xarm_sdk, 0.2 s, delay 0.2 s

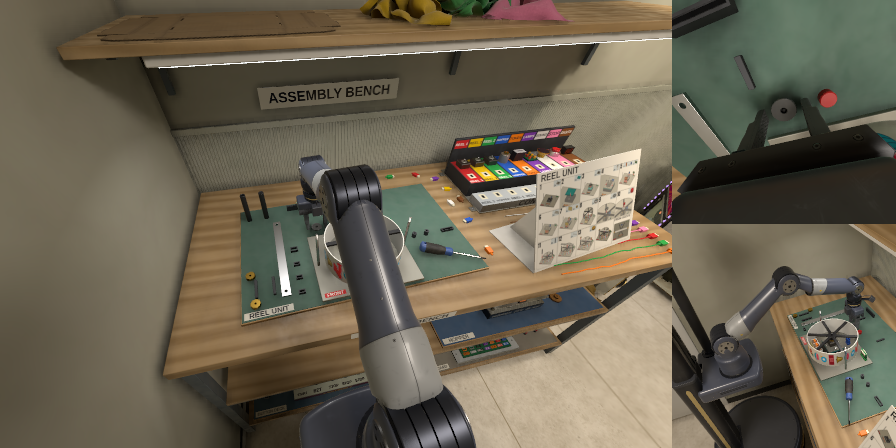R 690 33 33, 0 0 -100, 0 -100 0, 49. Base. Camera 22 134 688, 69 -18 -70, -25 -97 0
arm.set_servo_cartesian([689.8, 33.0, 32.6, 179.8, -0.2, 0.2])
arm.set_gripper_position(381)
base.move(0.0, 0.0, 0.0)

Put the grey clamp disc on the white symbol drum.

arm.set_servo_cartesian([689.3, 32.9, 29.3, 179.8, -0.2, 0.2])
base.move(-0.1, -0.1, 0.0)
